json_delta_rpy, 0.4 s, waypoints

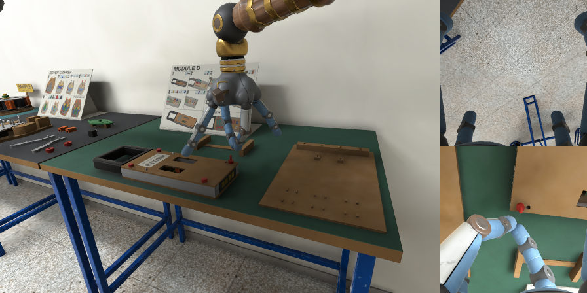R 540 -236 80, 0 0 -100, 64 77 0, 0, tips 0 -8 178, 134 0 168, 0 8 178, -131 0 169. L 249 868 216, 0 0 -100, 0 -100 0, 195, tips 0 110 179, 110 0 179, 0 -110 179, -110 0 179. Base. Camera -25 -467 306, 84 41 -35, 42 -91 -6

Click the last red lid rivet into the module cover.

{"right": {"position": {"x": 0.2, "y": -1.0, "z": -0.8}, "rotation": {"roll": 0.3, "pitch": -0.2, "yaw": 2.8}, "thumb": {"thumb_x": 0.0, "thumb_y": 3.1, "thumb_z": -1.0}, "index": {"index_x": 2.7, "index_y": 0.0, "index_z": -2.0}, "middle": {"middle_x": 0.0, "middle_y": -3.5, "middle_z": -2.5}, "ring": {"ring_x": 0.7, "ring_y": 0.0, "ring_z": 0.3}}}
